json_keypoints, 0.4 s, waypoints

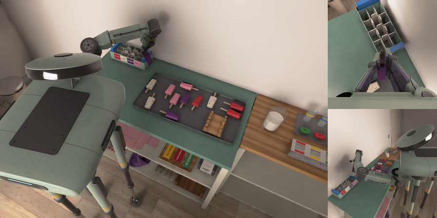R 780 -89 184, 31 36 -88, 76 -65 0, 9. Base. Camera -385 -463 1124, 60 12 -79, 22 -98 2
{"arm": {"points": [742.6, -133.2, 289.6, 768.9, -80.0, 184.3, 791.1, -98.9, 184.3]}, "base": [0.0, 0.0, 0.000]}

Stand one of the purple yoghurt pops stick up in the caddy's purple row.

{"arm": {"points": [745.2, -86.8, 296.2, 817.1, -40.9, 210.6, 827.8, -65.6, 210.7]}, "base": [0.0, -0.1, 0.000]}
